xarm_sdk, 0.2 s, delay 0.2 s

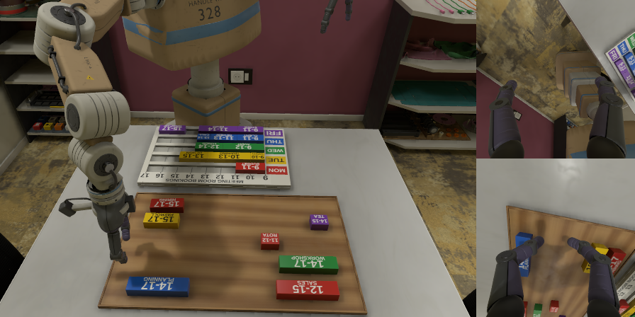R 377 -603 60, 0 0 -100, -75 66 1, 38, tips 0 -27 146, 0 27 147. L 339 240 292, 0 0 -100, 0 -100 0, 126, tips 0 75 146, 0 -74 147. Base. Camera 853 -799 661, -51 59 -63, 75 66 0
right.set_servo_cartesian([376.6, -602.8, 60.2, 179.7, 0.0, -131.2])
right.set_gripper_position(258)
right.move_thumb(0.0, -27.4, 146.0)
right.move_index(0.0, 27.4, 146.8)
left.set_servo_cartesian([339.0, 240.1, 291.9, -179.9, 0.1, 0.0])
left.set_gripper_position(850)
left.move_thumb(0.0, 74.6, 146.0)
left.move_index(0.0, -74.1, 146.5)
base.move(0.0, 0.0, 0.0)

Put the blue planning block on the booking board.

right.set_servo_cartesian([384.0, -619.2, 60.0, 179.5, -0.5, -139.7])
right.set_gripper_position(257)
right.move_thumb(0.0, -27.3, 146.1)
right.move_index(0.0, 27.8, 147.1)
left.set_servo_cartesian([338.9, 240.3, 291.8, -180.0, 0.2, 0.0])
base.move(-0.2, -0.1, 0.0)
